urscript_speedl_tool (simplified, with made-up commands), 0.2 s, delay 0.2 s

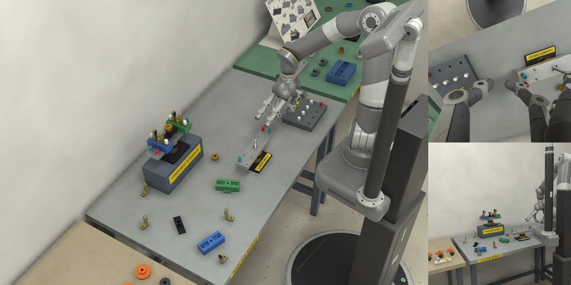R 216 1326 1550, -3 100 -2, -81 -3 -58, 22, tips 0 -24 176, 30 125 157, 0 21 178, -30 125 157. Base. Camera 1494, -4 69 72, 100 6 0

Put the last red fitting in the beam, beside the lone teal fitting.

speedl(in_tool([-0.053, -0.279, 0.050, 0.03, 0.03, 0.19]), a=5)
rq_move(220)
set_thumb([0.000, 0.000, 0.000])
set_index([0.000, 0.000, 0.000])
set_middle([0.000, 0.000, 0.000])
set_ring([0.000, 0.000, 0.000])
set_base([0.000, 0.000, 0.00])
